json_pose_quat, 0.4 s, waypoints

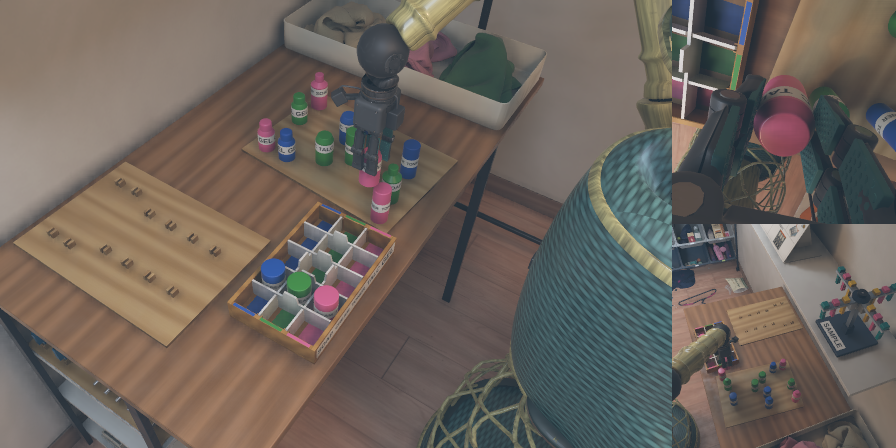R 555 35 973, 1 0 -100, 16 -99 0, 40. Camera 58 753 1726, 42 -53 -74, -76 -65 3
{"arm": {"position": [0.555, 0.035, 0.973], "rotation": [0.002, 0.997, 0.081, 0.003], "gripper": 0.040}}

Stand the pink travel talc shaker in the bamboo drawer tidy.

{"arm": {"position": [0.501, 0.116, 0.972], "rotation": [-0.001, 0.997, 0.081, 0.002], "gripper": 0.036}}
